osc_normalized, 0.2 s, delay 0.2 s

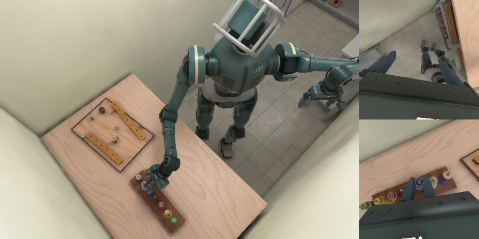R 546 -465 139, 34 -61 -72, -87 -49 0, 20. L 289 280 455, 0 0 -100, 0 -100 0, 110. Base. Camera 828 -302 1421, -45 0 -89, 3 100 -1

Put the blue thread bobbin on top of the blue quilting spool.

[0.000, 0.000, 0.000, 0.000, 0.000, 0.000, 0.70, 0.000, 0.000, 0.000, 0.000, 0.000, 0.000, -1.00, 0.000, 0.000, 0.000]
